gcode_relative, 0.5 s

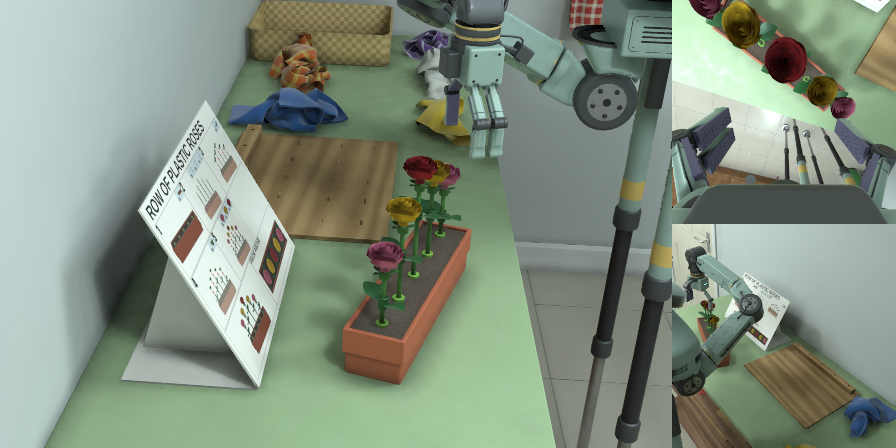R 488 375 289, 0 0 -100, 32 -95 0, 120. Base. Camera 602 1712 806, 5 -89 -44, -100 -7 3

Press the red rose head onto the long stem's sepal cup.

G91 G1 X-55.4 Y0.9 Z0.6
